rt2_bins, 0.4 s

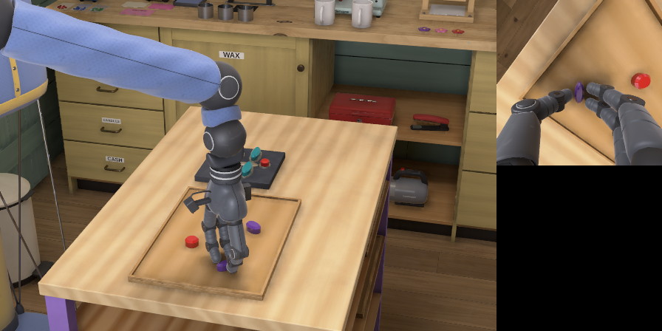R 862 -75 34, -1 1 -100, -85 53 1, 22, tips 0 -23 176, 15 22 178, -15 22 178. Base. Camera 1638 -1206 930, -48 75 -45, 84 54 -1

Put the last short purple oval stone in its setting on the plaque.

0 128 128 125 128 128 128 230 128 131 128 128 124 128 128 125 128 128 128 128
